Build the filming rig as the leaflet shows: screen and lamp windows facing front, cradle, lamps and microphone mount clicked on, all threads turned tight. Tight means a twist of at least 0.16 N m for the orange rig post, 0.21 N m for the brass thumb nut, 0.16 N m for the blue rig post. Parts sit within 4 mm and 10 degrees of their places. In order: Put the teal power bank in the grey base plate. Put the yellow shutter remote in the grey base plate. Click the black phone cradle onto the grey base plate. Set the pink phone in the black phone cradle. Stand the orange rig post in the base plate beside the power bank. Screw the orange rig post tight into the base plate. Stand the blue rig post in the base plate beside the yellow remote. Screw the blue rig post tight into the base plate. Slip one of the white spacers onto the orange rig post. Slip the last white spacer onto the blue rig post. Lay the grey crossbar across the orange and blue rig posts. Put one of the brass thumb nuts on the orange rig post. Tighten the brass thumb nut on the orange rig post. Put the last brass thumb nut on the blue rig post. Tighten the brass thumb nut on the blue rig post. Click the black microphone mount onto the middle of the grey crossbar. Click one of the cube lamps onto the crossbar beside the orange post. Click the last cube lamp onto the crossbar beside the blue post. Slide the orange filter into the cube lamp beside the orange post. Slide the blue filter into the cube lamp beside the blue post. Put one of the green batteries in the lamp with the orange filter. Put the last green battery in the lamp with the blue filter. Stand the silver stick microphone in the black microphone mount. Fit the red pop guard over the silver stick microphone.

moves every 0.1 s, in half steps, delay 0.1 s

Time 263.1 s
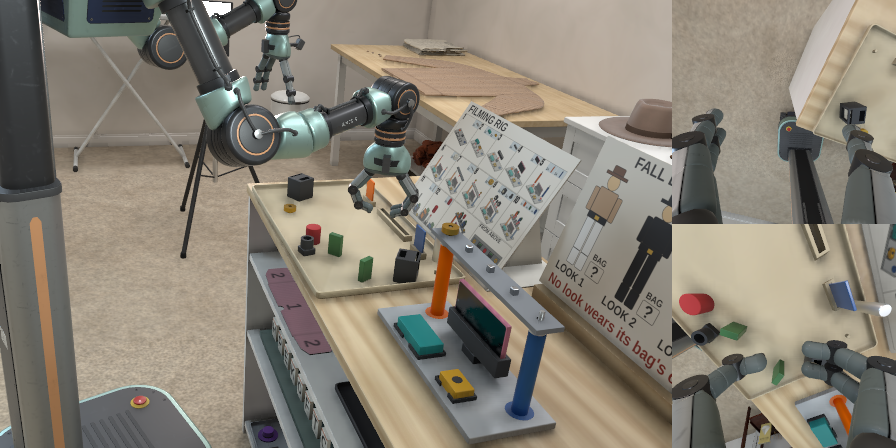C524 R530635569500600500600500502033t500474629i512525630m488525631e465585524 L468605685500600500562500421126t500575645i512426647m488426647e407574641

R450552597502436499500
R451552594502436499500
R454548583499442498500
R464536566499454498500
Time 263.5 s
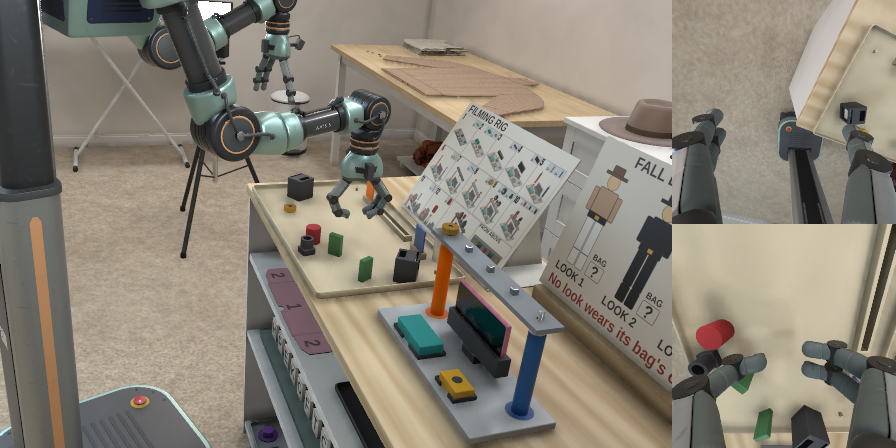C524 R520647589500600500588501547033t500474629i512525630m488525631e456586542 L468605685500600500562500421126t500575645i512426647m488426647e407574641

R477524544502470499500
R489510520502486499500
hold
hold
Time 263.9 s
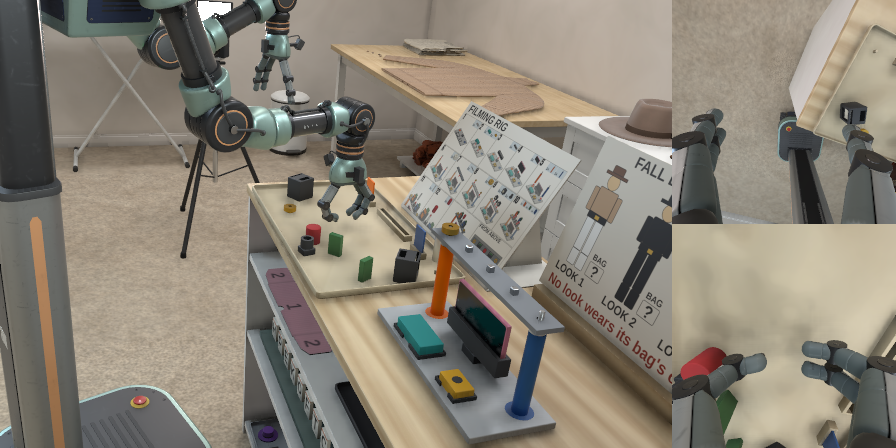C524 R516651598500600500577500564033t500474629i512525630m488525631e454586547 L468605685500600500562500421126t500575645i512426647m488426647e407574641

R498498499500500500500
hold
B500501500
B497508500
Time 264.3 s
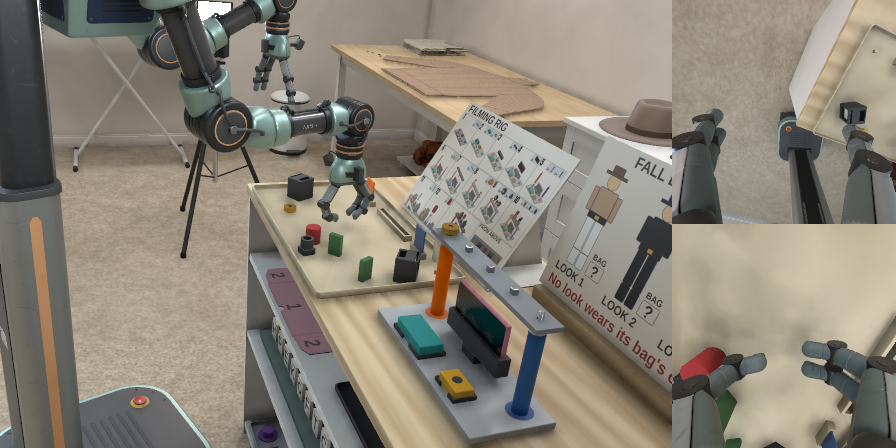C524 R516651598500600500577500564033t500474629i512525630m488525631e454586547 L468605685500600500562500421126t500575645i512426647m488426647e407574641

B492521500
B487536500
B484547500
B482552500
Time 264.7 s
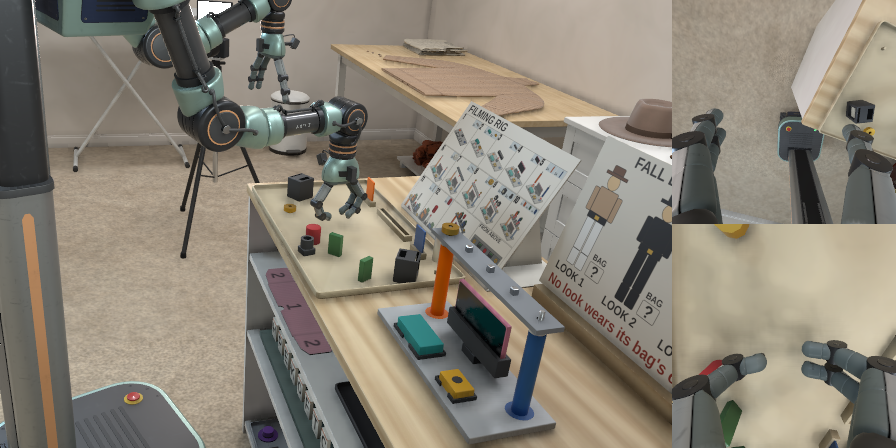C524 R507652603500600500577500564033t500474629i512525630m488525631e441586555 L459605690500600501562501421126t500575645i512426647m488426647e394574649

B482552500
R503500497 B484545500
B488534500
B493521500
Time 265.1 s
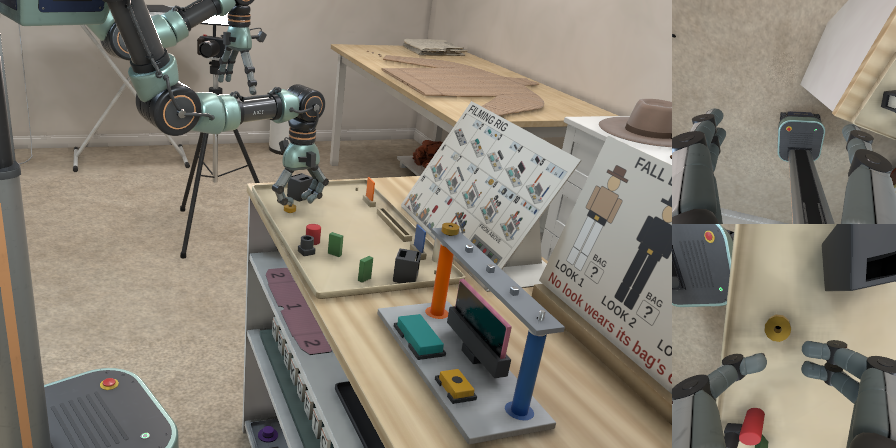C524 R486651617501600499577500564033t500474629i512525630m488525631e424586566 L438605704501600500562499421126t500575645i512426647m488426647e377573660

hold
hold
hold
hold
